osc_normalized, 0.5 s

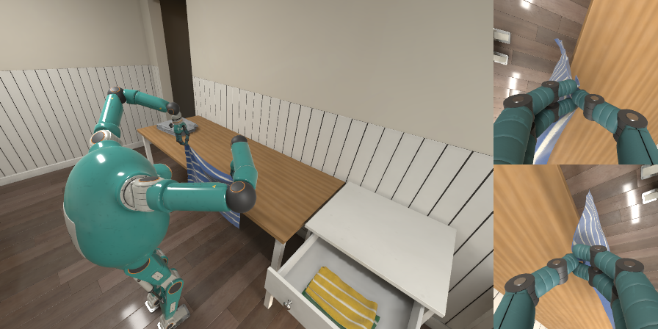R 440 -245 1071, 24 19 -95, -93 32 -17, 0, tips 0 -5 144, 12 5 146, -12 3 145. L 443 266 1074, 22 -1 -98, 94 28 20, 0, tips 0 5 143, 12 -7 145, -12 -7 145. Base. Camera -149 -841 1666, 62 58 -52, 71 -71 5

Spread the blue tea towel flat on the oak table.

[0.205, -0.001, -0.346, 0.000, 0.000, 0.000, 1.00, 0.000, 0.000, 0.000, 0.000, 0.000, 0.000, 0.000, 0.000, 0.000, 0.160, 0.003, -0.344, 0.000, 0.000, 0.000, 1.00, 0.000, 0.000, 0.000, 0.000, 0.000, 0.000, 0.000, 0.000, 0.000, 0.000, 0.000, 0.000]
